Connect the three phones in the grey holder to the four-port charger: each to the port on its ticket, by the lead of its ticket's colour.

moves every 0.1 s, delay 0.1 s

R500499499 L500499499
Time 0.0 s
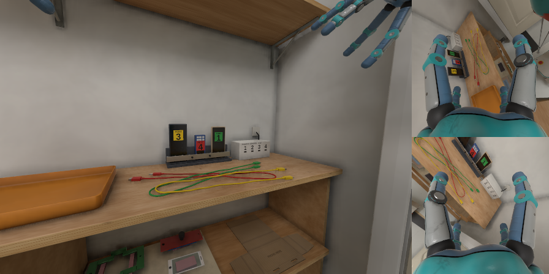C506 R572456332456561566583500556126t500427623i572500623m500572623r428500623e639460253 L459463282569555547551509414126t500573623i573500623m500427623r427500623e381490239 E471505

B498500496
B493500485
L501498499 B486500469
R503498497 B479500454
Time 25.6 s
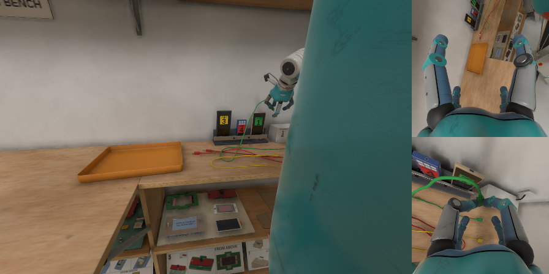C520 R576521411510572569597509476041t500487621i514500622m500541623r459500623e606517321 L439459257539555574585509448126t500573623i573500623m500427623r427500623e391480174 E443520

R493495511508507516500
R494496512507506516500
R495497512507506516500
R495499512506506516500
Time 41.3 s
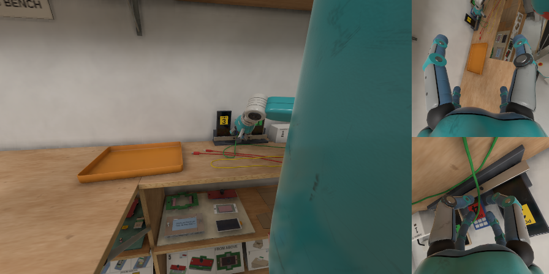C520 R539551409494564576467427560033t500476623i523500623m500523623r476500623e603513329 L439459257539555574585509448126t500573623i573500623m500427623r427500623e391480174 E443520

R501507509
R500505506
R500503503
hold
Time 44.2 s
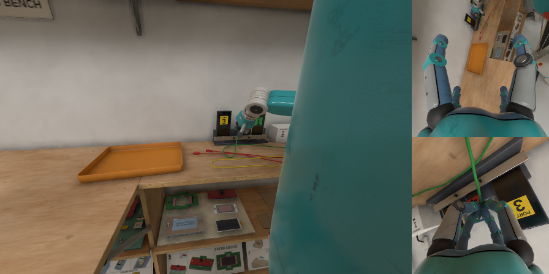C520 R540545409494565576467427560002t500493621i508500621m500508621r492500621e604510329 L439459257539555574585509448126t500573623i573500623m500427623r427500623e392480174 E443520

R502487495t500510494r518500488
R502493498
Ri483500489m500482489
R500499500
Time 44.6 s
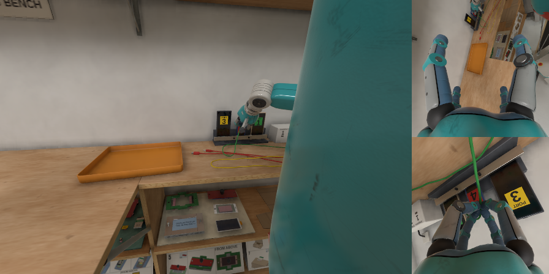C520 R541540407495565576467427560002t500492621i508500621m500508621r492500621e606508329 L439459257539555574585509448126t500573623i573500623m500427623r427500623e391480174 E443520

hold
R500496499m500483489r518500489
R501492498i483500490
R502487497499501500500r517500489e503492502
R502483496497502500500e502488505
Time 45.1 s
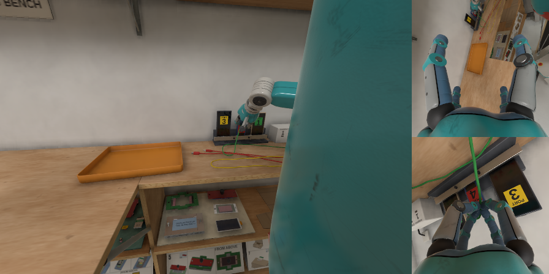C520 R541538407495565576468427561002t500492621i508500621m500508621r492500622e606507329 L439459257539555574585509448126t500573623i573500623m500427623r427500623e391480174 E443520

R502480494496502500500i484500490m500483490
R502479492494503500500t500509494m500484490
R502479492493503500500
R501479491494503500500r516500490
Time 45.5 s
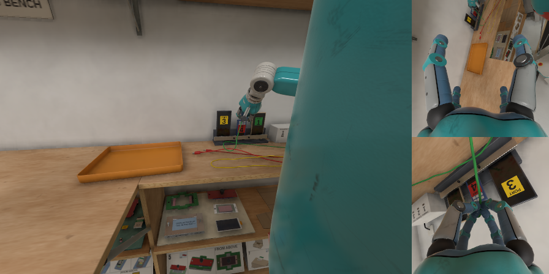C520 R542530404498571571470432567002t500492621i508500621m500508621r492500622e607502331 L439459257539555574585509448126t500573623i573500623m500427623r427500623e391480174 E443520

R502480490494504500500t500509495i484500491
R502481489493504500500
R502481488493504499500
R502482487493504499500
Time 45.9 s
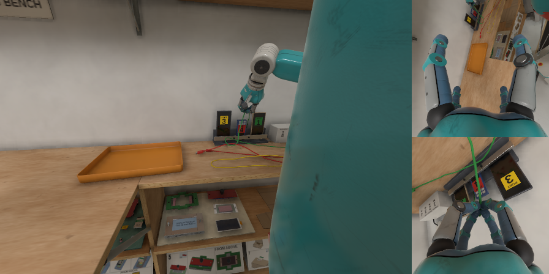C520 R543522399501577563474439575002t500492621i508500621m500508621r492500622e606498334 L439459257539555574585509448126t500573623i573500623m500427623r427500623e391480174 E443520

R501483487493504500500i485500491m500485491
R501483486494504500500t500508495r515500491
R502485487494504499500i486500492e499486505
R502488488494503499500m500486492e501480504
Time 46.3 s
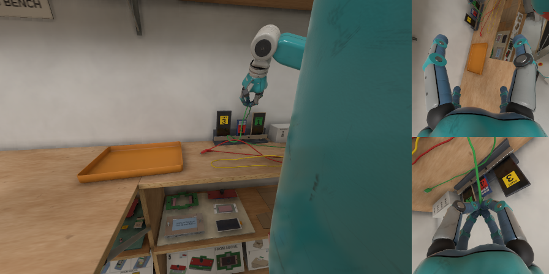C520 R544515393506583555478447582002t500492621i508500621m500508621r492500622e604494337 L439459257539555574585509448126t500573623i573500623m500427623r427500623e391480174 E443520

R502491490496502500500e502485501
R502493492r514500491e502493499
R501495494i487500492
Rt500507496r514500492
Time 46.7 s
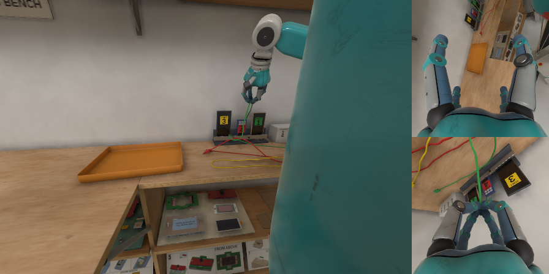C520 R544512389507586551480451585003t500492621i508500621m500508622r492500622e605488337 L439459257539555574585509448126t500573623i573500623m500427623r427500623e391480174 E443520

hold
hold
R501498500
Ri487500493
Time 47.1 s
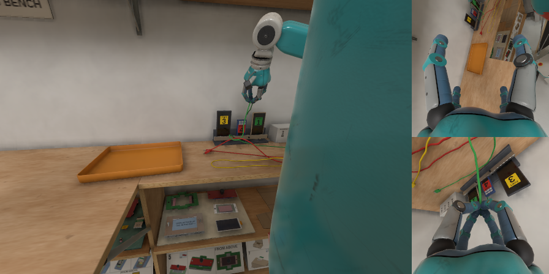C520 R544512389507586551480451585003t500492621i508500621m500508622r492500622e605488337 L439459257539555574585509448126t500573623i573500623m500427623r427500623e391480174 E443520

hold
Rm500487493
R501499500
R504498500r513500492
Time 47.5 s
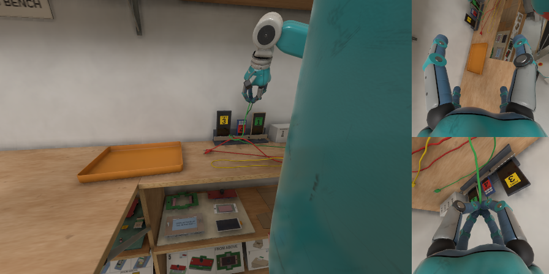C520 R544512389507586551480451585003t500492621i508500621m500508622r492500622e605488337 L439459257539555574585509448126t500573623i573500623m500427623r427500623e391480174 E443520

R508497501
R511496501e506500494
R513495501i488500493e510496491
R514495500e509495491
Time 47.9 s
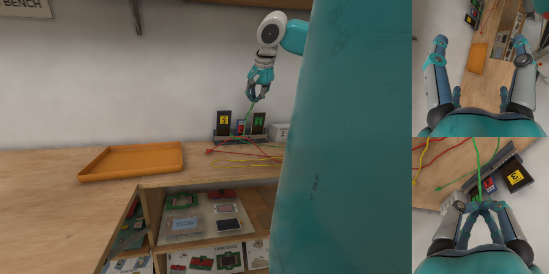C520 R548511389507586551480451585003t500492621i508500621m500508622r492500622e607488336 L439459257539555574585509448126t500573623i573500623m500427623r427500623e391480174 E443520

R515495499m500488493e508499491
R515495498
R515495497
R514496496
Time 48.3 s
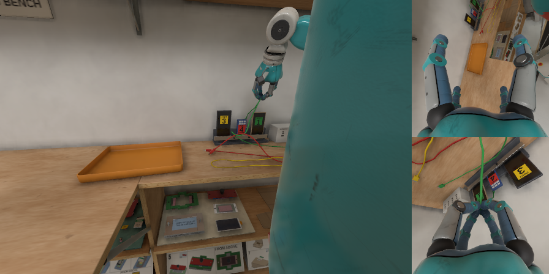C520 R554509389507586551480451585003t500492621i508500621m500508622r492500622e611488331 L439459257539555574585509448126t500573623i573500623m500427623r427500623e391480174 E443520

R514496494
R513495493
R513496492
R511497491
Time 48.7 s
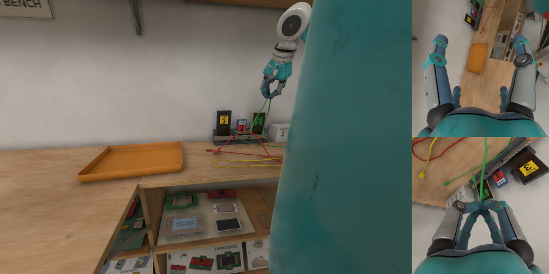C520 R560507387507586551480451585003t500492621i508500621m500509622r492500622e613491327 L439459257539555574585509448126t500573623i573500623m500427623r427500623e391480174 E443520

R510497490
R508497490
R505498492r513500493
R503499494
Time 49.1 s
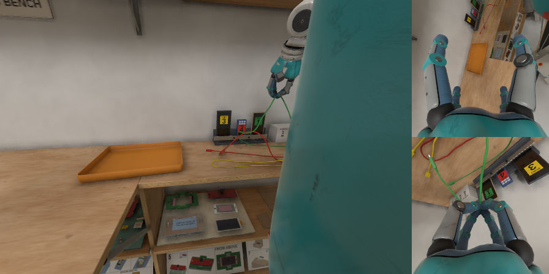C520 R564507383507586551480451585003t500492621i508500621m500509622r492500622e616493323 L439459257539555574585509448126t500573623i573500623m500427623r427500623e391480174 E443520

R503499495
R502499497
hold
Rt500506496
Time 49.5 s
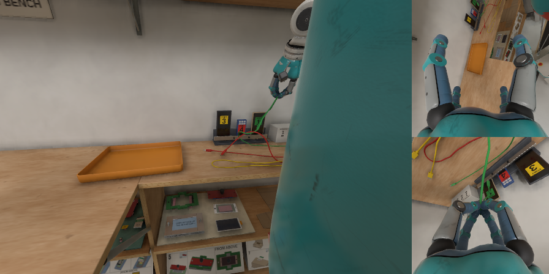C520 R565507381507586551480451585003t500492621i508500621m500509622r492500622e617494321 L439459257539555574585509448126t500573623i573500623m500427623r427500623e391480174 E443520

Ri488500494r512500493
hold
hold
Rt500507496i488500493
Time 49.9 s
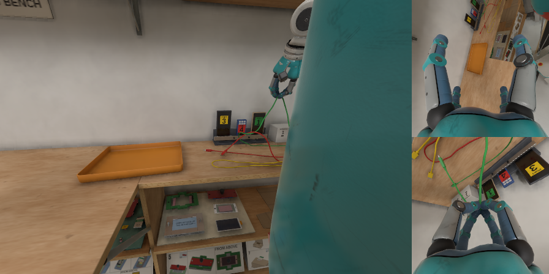C520 R565507381507586551480451585003t500492621i508500622m500508622r492500622e617494321 L439459257539555574585509448126t500573623i573500623m500427623r427500623e391480174 E443520

hold
hold
hold
hold
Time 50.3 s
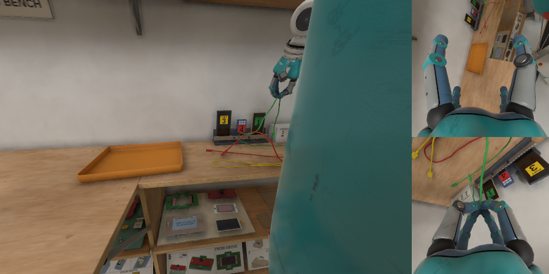C520 R565507381507586551480451585003t500492621i508500622m500508622r492500622e617494321 L439459257539555574585509448126t500573623i573500623m500427623r427500623e391480174 E443520

hold
hold
hold
hold
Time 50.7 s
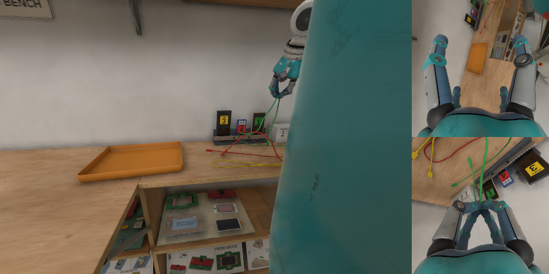C520 R565507381507586551480451585003t500492621i508500622m500508622r492500622e617494321 L439459257539555574585509448126t500573623i573500623m500427623r427500623e391480174 E443520

hold
hold
Ri488500494
hold
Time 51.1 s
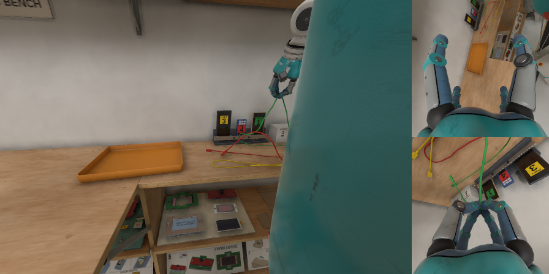C520 R565507381507586551480451585003t500492621i508500622m500508622r492500622e617494321 L439459257539555574585509448126t500573623i573500623m500427623r427500623e391480174 E443520

hold
hold
hold
Rt500506497m500488494
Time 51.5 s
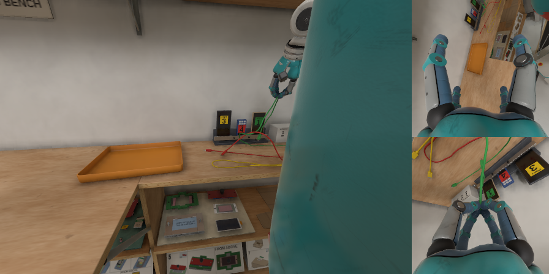C520 R565507381507586551480451585003t500492621i508500622m500508622r492500622e617494321 L439459257539555574585509448126t500573623i573500623m500427623r427500623e391480174 E443520

Ri489500494
hold
Rm500489494r511500494
hold
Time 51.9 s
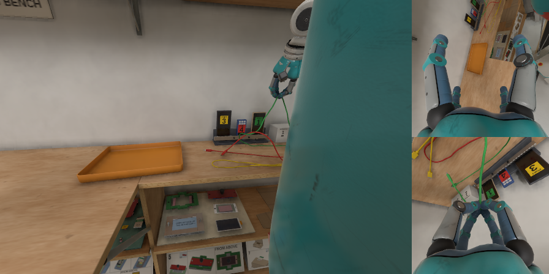C520 R565507381507586551480451585003t500492622i508500622m500509622r492500622e617494321 L439459257539555574585509448126t500573623i573500623m500427623r427500623e391480174 E443520

Rt500505497i490500495m500490495r510500494
hold
Ri491500495r510500495
Rm500491495
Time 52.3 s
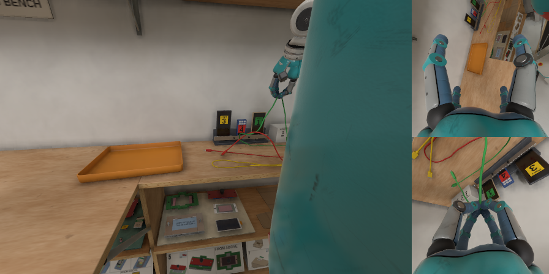C520 R565507381507586551480451585003t500492622i508500622m500509622r492500622e617494321 L439459257539555574585509448126t500573623i573500623m500427623r427500623e391480174 E443520

hold
Ri491500496r509500495
Rt500504498
hold
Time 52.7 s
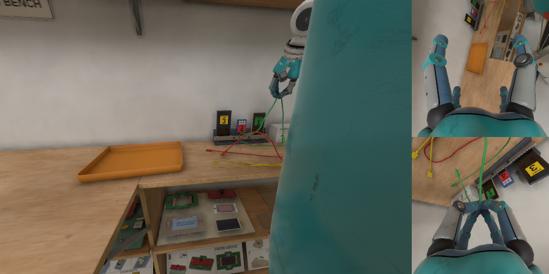C520 R565507381507586551480451585003t500492622i508500622m500509622r492500622e617494321 L439459257539555574585509448126t500573623i573500623m500427623r427500623e391480174 E443520

Rm500491496
Ri492500496
Rm500492496r508500496
hold
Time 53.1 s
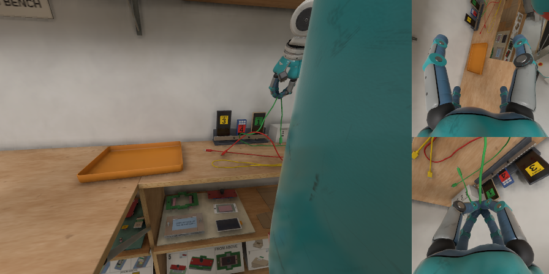C520 R565507381507586551480451585003t500492622i508500622m500509622r492500622e617494321 L439459257539555574585509448126t500573623i573500623m500427623r427500623e391480174 E443520

Rt500503498i493500496m500493496
Ri493500497m500493497
Rr507500497
hold
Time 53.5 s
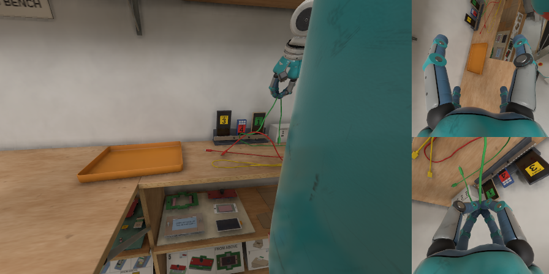C520 R565507381507586551480451585003t500492622i509500622m500509622r492500623e617494321 L439459257539555574585509448126t500573623i573500623m500427623r427500623e391480174 E443520

Rr507500496
hold
Rt500503499i494500497m500494497
Rr506500497
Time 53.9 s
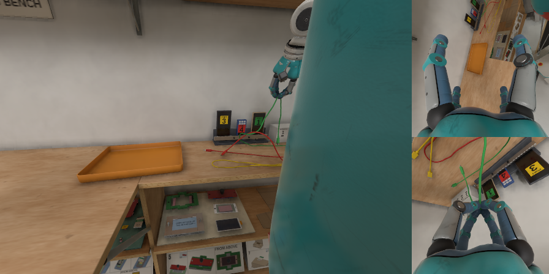C520 R565507381507586551480451585003t500492622i508500622m500509623r492500623e617494321 L439459257539555574585509448126t500573623i573500623m500427623r427500623e391480174 E443520

hold
hold
Rt500502499i495500498m500495498
Ri496500498r505500498
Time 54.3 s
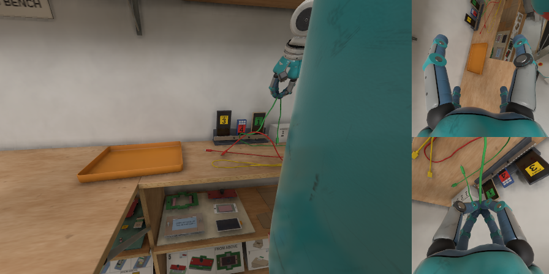C520 R565507381507586551480451585003t500492622i509500622m500509623r492500623e617494321 L439459257539555574585509448126t500573623i573500623m500427623r427500623e391480174 E443520

Rt500501499m500496498r504500498
hold
Ri497500499m500497499
hold
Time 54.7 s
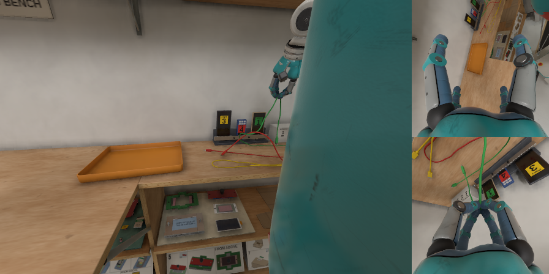C520 R565507381507586551480451585004t500492622i509500622m500509623r492500623e617494321 L439459257539555574585509448126t500573623i573500623m500427623r427500623e391480174 E443520

R501499499t500502499i496500498m500496498
R505500500r505500498
R509501501500498500500
R512502502499492500500
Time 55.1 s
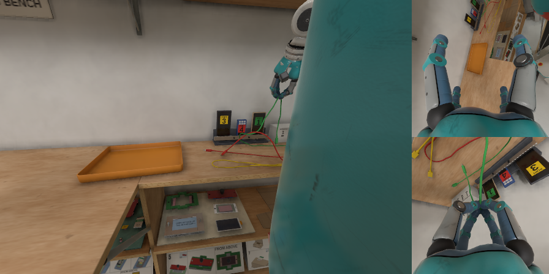C520 R566507381507586551479451585004t500492622i509500622m500509623r492500623e617494321 L439459257539555574585509448126t500573623i573500623m500427623r427500623e392480174 E443520

R515502502499487500500
R517504503499484500500
R517505504499483500500r504500498
R518505504499484500500e507506481
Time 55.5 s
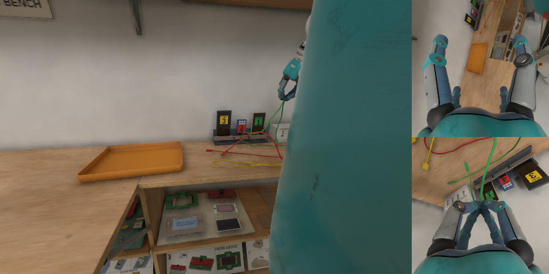C520 R572509382496587550463453580004t500492622i509500622m500509623r492500623e620498314 L439459257539555574585509448126t500573623i573500623m500427623r427500623e391480174 E443520

R518506504500484500500e506504482
R517507504500484500500e504506485
R516508503501483500500
R513508503501483500500
